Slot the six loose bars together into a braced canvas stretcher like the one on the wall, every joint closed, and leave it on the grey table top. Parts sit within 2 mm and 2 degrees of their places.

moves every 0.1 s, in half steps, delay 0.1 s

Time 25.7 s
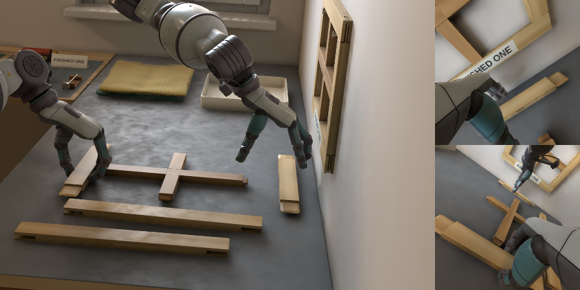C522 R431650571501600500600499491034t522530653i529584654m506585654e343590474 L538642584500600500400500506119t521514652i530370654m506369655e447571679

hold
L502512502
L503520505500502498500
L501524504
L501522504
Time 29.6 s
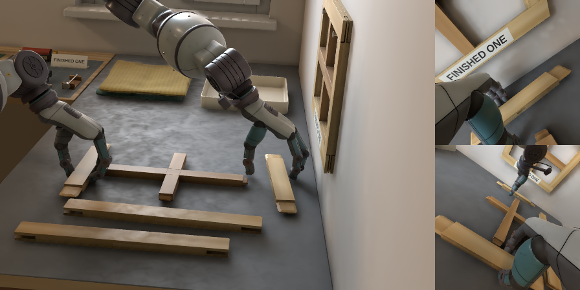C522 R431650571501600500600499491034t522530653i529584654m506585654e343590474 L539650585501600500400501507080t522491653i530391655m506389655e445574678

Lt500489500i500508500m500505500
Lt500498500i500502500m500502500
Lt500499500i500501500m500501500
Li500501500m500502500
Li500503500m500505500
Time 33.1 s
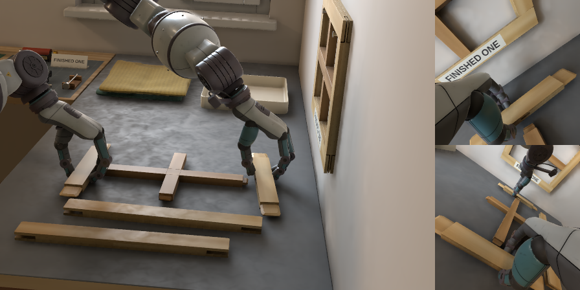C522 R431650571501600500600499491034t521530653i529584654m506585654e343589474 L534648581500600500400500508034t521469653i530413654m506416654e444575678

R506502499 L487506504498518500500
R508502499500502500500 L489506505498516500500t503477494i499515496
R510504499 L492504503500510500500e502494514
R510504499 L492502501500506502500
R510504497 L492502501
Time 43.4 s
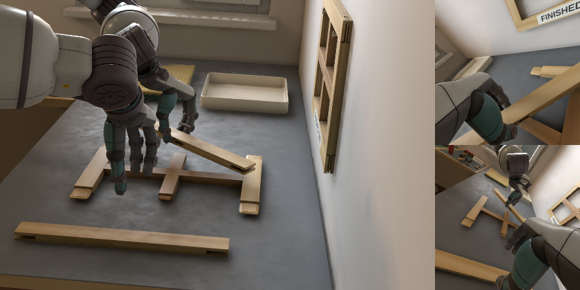C522 R468618502501600501528499596060t522518653i530599654m506598654e358541448 L481638606501600499435500424034t522470653i529415655m506415654e434582696

L496498558499446504500e563402515
L495500564501440504500e542422514
L494510556501444504500t501474493m500507498e521458511
L497530540501456504500e499498504
L495548522501470504500e491524495
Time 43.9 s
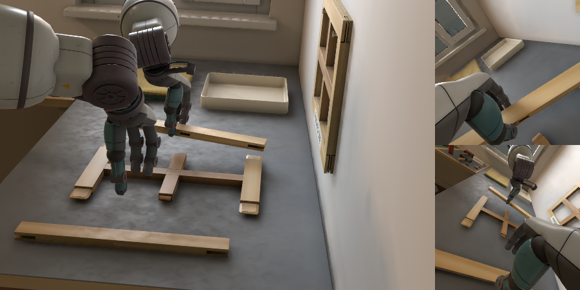C522 R468618503501600501528499596060t522518653i530599654m506598654e358541448 L479639621502600499477500403034t522470653i529415655m506415654e446562700

L498546502e492524487
L499534494500496500500e496514485
hold
L498504500
hold
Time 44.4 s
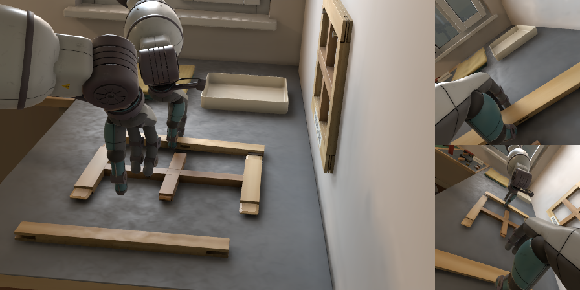C522 R468618502501600501528499596060t522518653i530599654m506598654e358541448 L479649623500600500491500400034t521470653i529415655m506415654e445566698

hold
R506528503500494500500
R514560504498486500500
R519592507498478502500e548544531
R523602507498476502500e557548538
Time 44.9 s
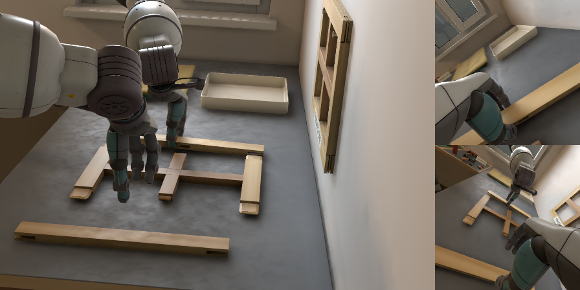C522 R469624503501600501523499597060t522518653i530599654m506598654e361545450 L478649623500600500491500400034t521470653i529415655m506415654e444567698

R521590509498480500500e548544535
R513564506498486500500e533532527
R506530503498492500500
hold
hold
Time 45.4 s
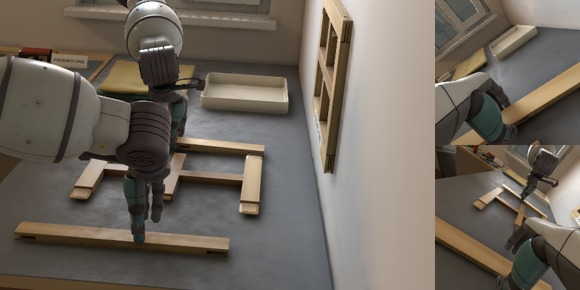C522 R473644505500600500507500600060t522518653i530599654m506598654e372554458 L479649623500600500491500400034t521470653i529415655m506415654e445567698

hold
R500510500
R500520500
R500526500
R500524500
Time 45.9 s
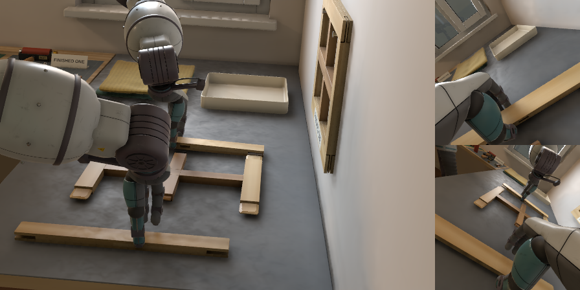C522 R473646505500600499507501600060t522518653i530599654m506598654e372555459 L479649623500600500491500400034t521470653i529415655m506415654e445567698

R500524500
R498522500
R500514500
hold
hold
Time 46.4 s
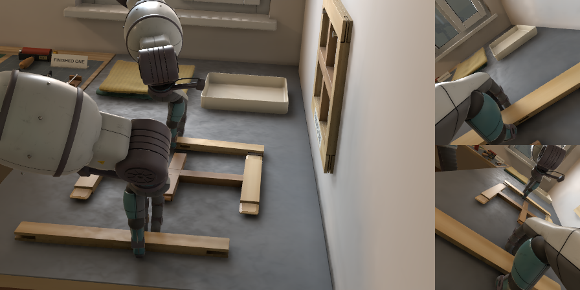C522 R473651505500600500507500600060t522518653i530599654m506598654e373558460 L479649623500600500491500400034t521470653i529415655m506415654e445566698

hold
R500502498
R500500498t500501500i500498500m500499500
Rt500505500i500495500m500495500
Rt500508500i500491500m500492500
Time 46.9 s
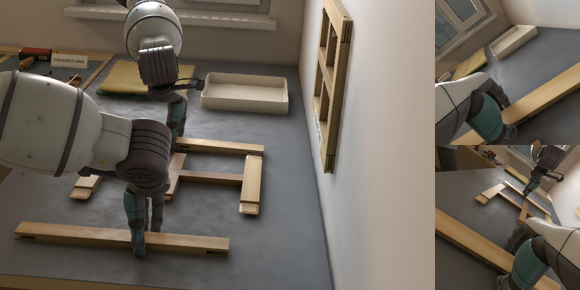C522 R473651505500600500507500600059t522518653i530598654m506597654e373558460 L479649623500600500491500400034t521470653i529415655m506415654e445567698

R498500500t499510500i500489500m500490500
Rt499510500i500488500m500489500
Rt500509500i500490500m500490500
Rt500499500i500495500m500501500
Rt501507499i500496499m500498499
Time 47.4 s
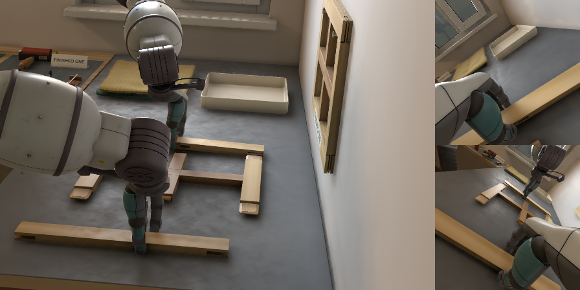C522 R473650505500600500507500600036t521528654i530585655m506585655e373558460 L479649623500600500491500400034t521470653i529415655m506415654e445567698

Rt502518496i500491497m500495498
Rt502526493i500486495m500492497
R502498500
R507488511t502525493i499483496m501490497
R517476527
R531482557500502500500e530500514
R545496581e547510529
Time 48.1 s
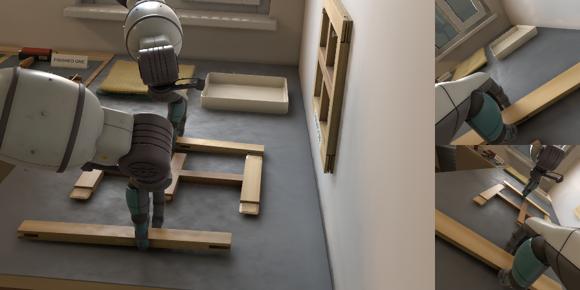C522 R475648507500600499507501600034t521530653i530584655m506585654e374557460 L479649623500600500491500400034t521470653i529415655m506415654e445567698

R552504592500502500500e555518540
R549502585e551518541
R537502566e538514533
R523508541500502498500e525512524
R509508519e511506510
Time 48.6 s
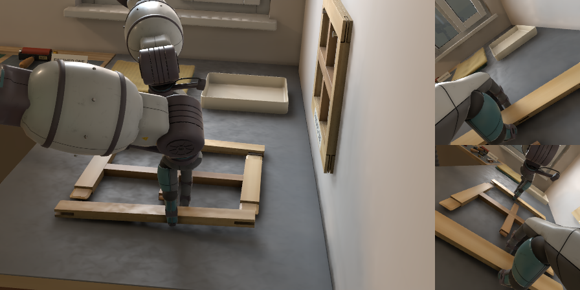C522 R487648528500600499508501600034t521530653i530584655m506585654e387561470 L479649623500600500491500400034t521470653i529415655m506415654e445566698

hold
hold
hold
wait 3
R498498500
hold
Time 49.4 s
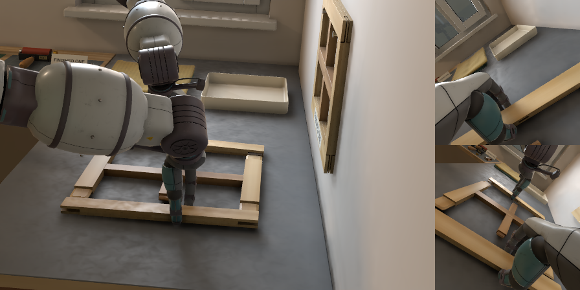C522 R488649531501600500509500600034t521530653i530584655m506585654e388562471 L479649623500600500491500400034t521470653i529415655m506415654e445567698

hold
hold
R499502506 L497504495
R500506512 L495506489
R502508514500498500500 L494508487
R502504512 L495504489
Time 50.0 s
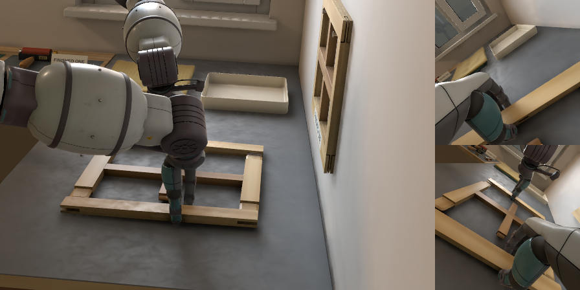C522 R488650532501600500509500600034t521530653i530584655m506585654e388562471 L478650622500600500491500400034t521470653i529415655m506415654e444567697

R500502512 L497502492
R500500512 L499502490
R502500514 L498502484
R502500516 L499502482
R500500512 L500502488
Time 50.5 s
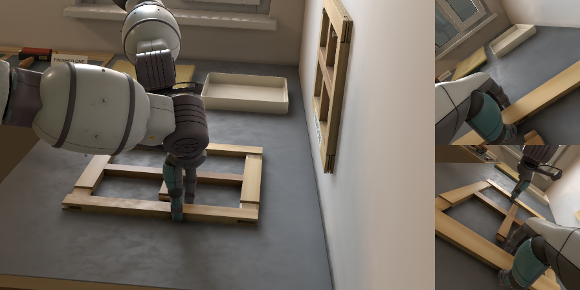C522 R488650535501600500508500600034t521530653i530584655m506585654e390563473 L477650619500600500491500400034t521470653i529415655m506415654e445568694

hold
hold
hold
R503500510500502500500 L500502488500502502500
R503500523500504500500 L499502476
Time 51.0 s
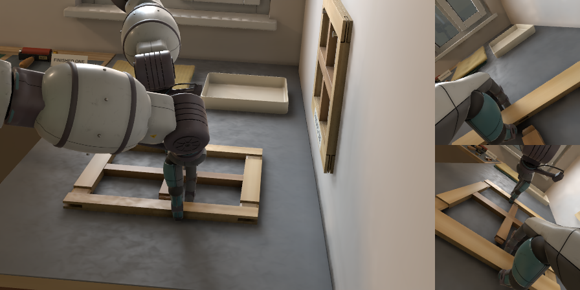C522 R488650537501600500508500600034t521530653i530584655m506585654e390563473 L477650618500600500491500400034t521470653i529415655m506415654e445569693

R503500525 L500502474
R501500518 L499502478
R502500516 L499502482
R502500516 L498502486
R502500514 L499502490
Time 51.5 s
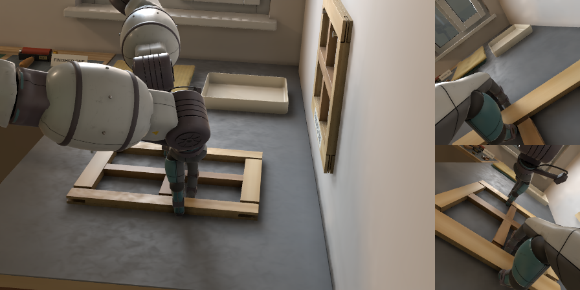C522 R489650542501600500510500599034t521530653i530584655m506585654e391564474 L477650612500600500490500400034t521469653i529415655m506415654e445570688

R503500510 L499502490e505496491
R501500508500502500500 L499502490500502500500
R501500508500504500500 L499500490500504500500
Lt501475493i501519495
hold
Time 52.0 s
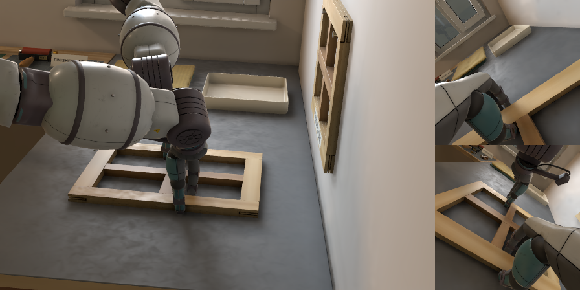C522 R489650544501600500511500599034t520529653i530583654m506584654e391565475 L477650610500600501489501401034t522468653i529414655m506414655e446570686

Ri500486496m500493498
hold
Rt503520495i500489497m500494498 L501502496t500482495i500516496m500507498
Rt501507499i500496499m500498499 Lt500494499i500505499m500502500
Rt500499500i499500500m501500500 Lt500501500i500499500m500499500
Ri500501500m500501500
Rt500501500i500502500m500502500 Lt500501500
Rt500501500i500502500 L500502498t500501500i500500499m500500499
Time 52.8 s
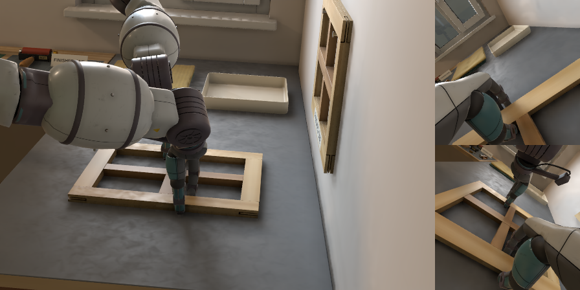C522 R489650545501600500512500599039t520524653i530583654m506584654e391565475 L477650610500600501489501401038t522470653i530411655m505412655e446570685

Rt500499500i500504500m500504500 Lt500503500i500498500m500498500
Rt501496499i500508500m500507500 Lt500508500i500494500m500494500
Rt502494499i500510500m500509500 Lt500512500i500492500m500490500
Rt502495500 Lt500509500i499492500m500494500
Rt501499500 Lt500503500m500499500
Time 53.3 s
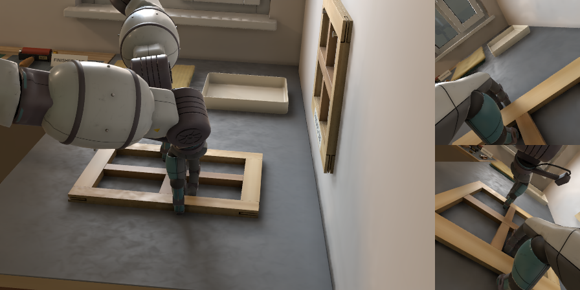C522 R489650545501600500512500599053t521519653i530593655m506593654e391565475 L477650609500600500488500401054t522479653i530405655m505404655e446570685

Rt500502500
R500496500t500501500i500502500m500502500 L500498500t500501500i500496499m500499500
R500476500t500497500i500505500m500506500 L500476500t500504500i500493499m500495500e511478506
R498452500500502500500t500492500i500509500m500509500 L502450498500502500500t500508500i500493500m500492500e525454506
R483440508500516500500t500490500i500510500m500510500e479468465 L516438484500516500500t500510500i500493501m500490500e533442496
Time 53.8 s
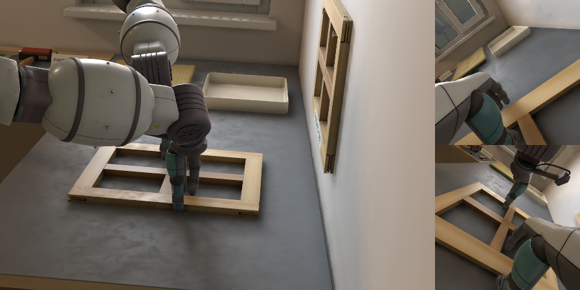C522 R489647545501600500512500599060t522518653i530598655m506599654e391564474 L477647609500600500488500401063t522483653i530397654m505401655e447568685

R461452517500532502500t500492500i500508500m500508500e458470454 L531448466500532502500t500508500e531448482
R446474523500546500500e440480449 L546470448500544500500i500498500e528456470
R440492526502554500500e434486454 L557486439500552500500e525458463
R433504531502556500500e428508466 L557500437500556500500e523464465
R437502532502556498500e424528477 L559500439500558500500e521464469
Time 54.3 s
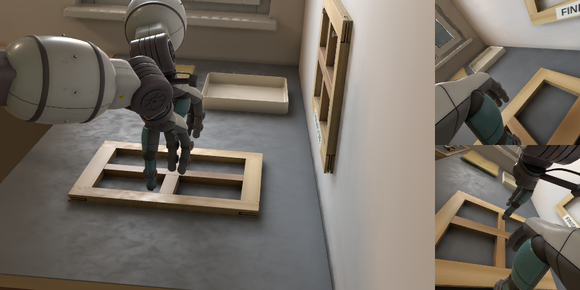C522 R477639550500600499547501588079t521509653i530608655m506608654e380558464 L487638598499600501454500411079t522492653i530392655m505392655e455555680

R437502532500556498500e429534488 L557502441498556500500e518466474
R437502530500554500500 L557500441498556498500e513468478
R437502530500556500500 L561498440498556498500e513470480
R435504531500558500500 L559502438498558498500e511474481
R433504533500558498500 L559502436498558500500e510476483
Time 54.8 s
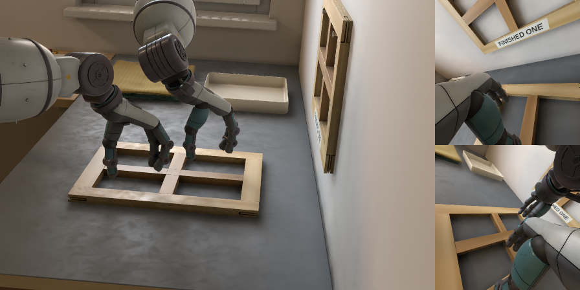C522 R460639559500600500585500553079t521508653i530608655m506608654e362566461 L503638581499600501416500446079t522492653i530392655m505392655e460546672

R435502531498558498500 L561498436496558499500e508476483
R435504531498558500500 L559502438496558499500e506480483
R437504532498558500500 L561504440496558497500e504486482
R446524527498548500500 L552520449498548498500e501500480
R461548519498534502500 L535544463498536500500e495520477
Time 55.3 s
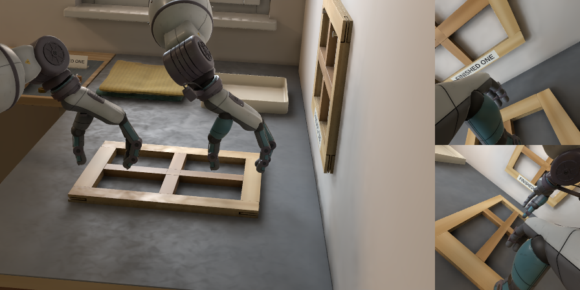C522 R443639567501600501600499503079t521508653i530608655m506608654e350582469 L519639565499600501400499496079t522492653i530392655m505392655e462540665

R477558509498518502500 L517556480496520499500e490530483
R494548503 L507548493e489526488
R504530501e494514513 L496530499e492518497
R510516499 L486516502
R516502500 L484504502
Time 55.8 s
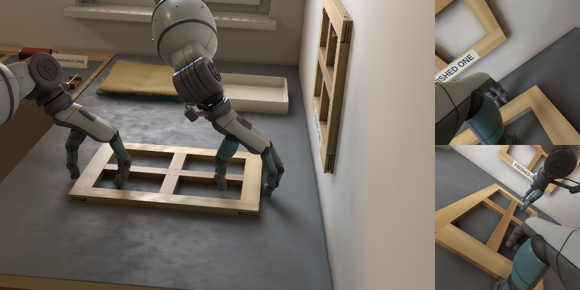C522 R440650569501600500600499491079t521508653i530608655m506608654e345591476 L522650561499600500400499509079t522492653i530392655m505392655e460545660

R520500499 L486498502
R518502499 L488502502
R516500498t500502501 L490502501
R510500497500502500500t500505501 Li500503500m501503499
Rt500508501 Li500505500
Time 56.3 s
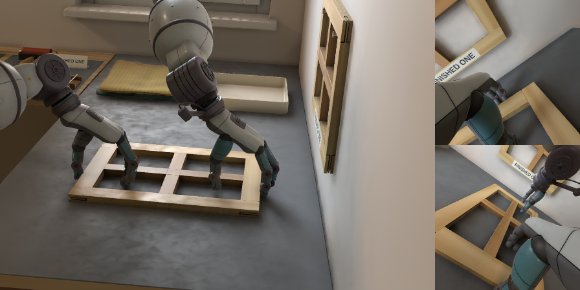C522 R444650568500600500600500491087t521500653i530608655m506608654e347592477 L519649561500600500400500509083t522492653i530388654m505388655e460545662

R504500499t501511501 Li500506500m501505499
Rt501513501 Lm500506500
Rt501515501 Li500507501
R498500500t501516501 L498502498i500508501m500507500
R490500499t501514501i500504500m499503500 L503502496t500502500i500506501m500505500
R486500500t501509501i500507500m500507500 L506502497t500506500i500501501m500501500
R484500502m500506500 L510500497t500507500i500498500m500497500
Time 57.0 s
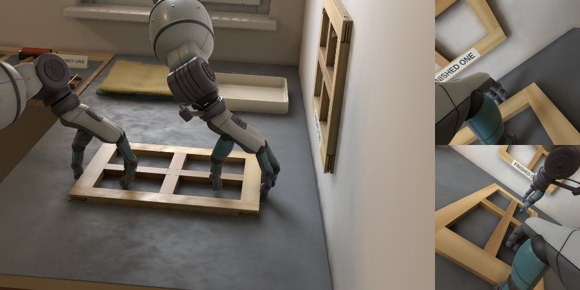C522 R443650568500600500600500491084t521504653i530609655m506609654e346592477 L520650561500600500400500508081t522493653i530391655m506391655e460546662

R486484500t501502501 L508484497i500496500m500495500
R494464499t500497500e508486489 L504462501i500495500m500495500e509474507
R503438494t500492499i500501500 L499438508i500496500e513458522
R506424487 L494424517m500498500e513452536
R510422469t500495499 L483424536e510452556
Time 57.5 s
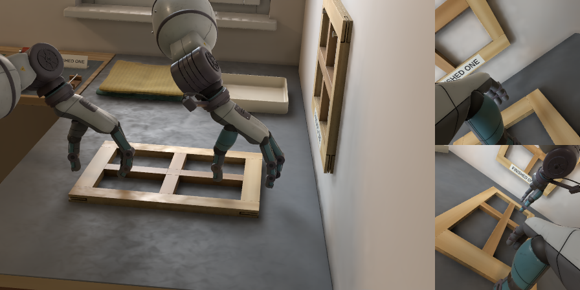C522 R441642568501600500600499491088t522506654i530615655m506615654e346590475 L521642561500600500400500509093t521499653i530386655m506386655e462541664

R519424450 L475426553e506452574
R523432439 L471436565e503456581
R523440435t500499500 L471442567e499460579
R520452446 L474456555
R515466462 L483468538
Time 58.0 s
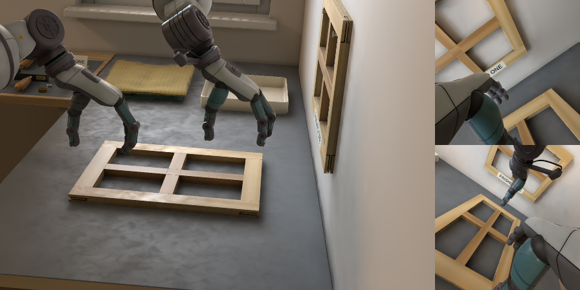C522 R445623555501600500600499491093t522501653i530615655m506615654e348577464 L514624575500600499400500509094t521500653i530385655m506385655e463529683

R509484479 L489486519
hold
hold
hold
hold
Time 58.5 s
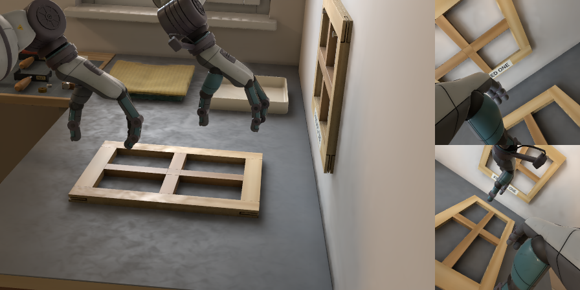C522 R447619550500600500600500491094t522501653i530615655m506615654e348573461 L512619580500600500400500509094t521500653i530385655m506385655e462526689

L500500502
hold
hold
hold
hold
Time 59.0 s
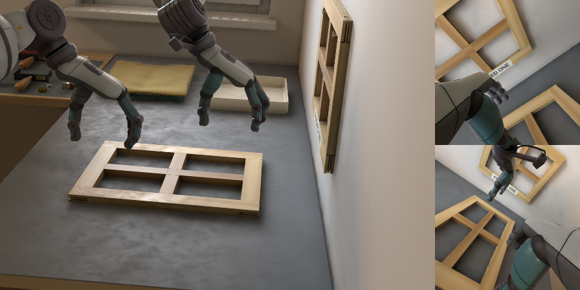C522 R447619550501600500600499491094t522501653i530615655m506615654e348573461 L512619580500600500400500509094t521500653i530385655m506385655e462526689

hold
hold
hold
hold
hold
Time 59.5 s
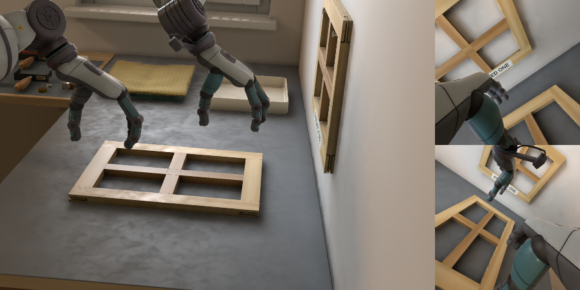C522 R447619550501600500600499491094t522501653i530615655m506615654e348573461 L512619580500600500400500509094t521500653i530385655m506385655e462526689

done
